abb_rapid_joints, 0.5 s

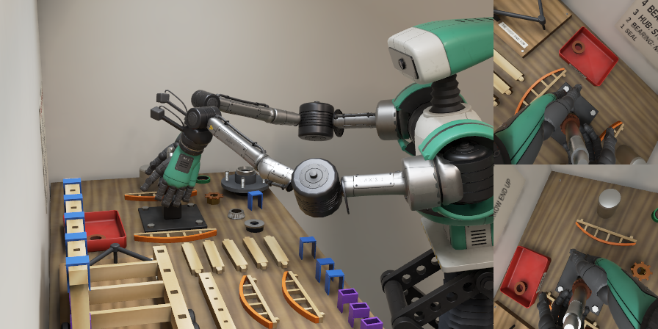R joints 88 24 -60 64 70 -80 119, 704 -69 958, 20 80 -57, 32 -60 -74, 0, tips 64 95 80, 23 80 105, 5 86 111, -15 83 106, -32 68 91. L joints 87 -1 -53 51 48 -83 137, 704 -79 958, 33 -75 -57, -20 -65 74, 0, tips 64 -96 80, 23 -80 105, 5 -88 113, -15 -83 107, -31 -69 91. Torso joints 192. Base. Camera 423 1559 1541, 5 -95 -31, -100 -6 2
T_ROB_R: MoveAbsJ [88.3,24.0,-60.1,64.0,70.3,-79.9,118.8], vmax, fine, tool0;
T_ROB_R: g_MoveTo 0.0;
T_ROB_R: Set_thumb [64.1,95.3,79.6];
T_ROB_R: Set_index [22.7,80.2,104.7];
T_ROB_R: Set_middle [5.1,86.2,111.5];
T_ROB_R: Set_ring [-14.9,82.7,106.4];
T_ROB_R: Set_little [-31.7,68.5,91.0];
T_ROB_L: MoveAbsJ [87.2,-1.2,-52.6,51.5,48.2,-83.0,136.8], vmax, fine, tool0;
T_ROB_L: g_MoveTo 0.0;
T_ROB_L: Set_thumb [64.2,-95.8,79.8];
T_ROB_L: Set_index [23.0,-80.4,104.7];
T_ROB_L: Set_middle [4.7,-88.2,112.8];
T_ROB_L: Set_ring [-14.5,-82.6,106.8];
T_ROB_L: Set_little [-31.2,-68.8,91.2];
Set_torso [192.2];
Set_base [0.0,0.0,0.0];

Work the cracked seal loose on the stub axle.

T_ROB_R: MoveAbsJ [90.6,23.4,-58.8,63.6,71.3,-82.0,119.1], vmax, fine, tool0;
T_ROB_R: Set_thumb [64.9,96.0,79.5];
T_ROB_R: Set_index [22.7,80.0,104.6];
T_ROB_R: Set_middle [4.7,79.2,110.1];
T_ROB_R: Set_ring [-11.8,70.4,105.3];
T_ROB_R: Set_little [-31.6,69.0,91.0];
T_ROB_L: MoveAbsJ [90.4,-1.4,-53.1,51.1,51.0,-83.9,137.4], vmax, fine, tool0;
T_ROB_L: Set_index [23.0,-80.2,104.6];
T_ROB_L: Set_middle [4.3,-75.5,109.4];
T_ROB_L: Set_ring [-11.6,-71.8,104.9];
Set_base [0.1,0.2,0.0];
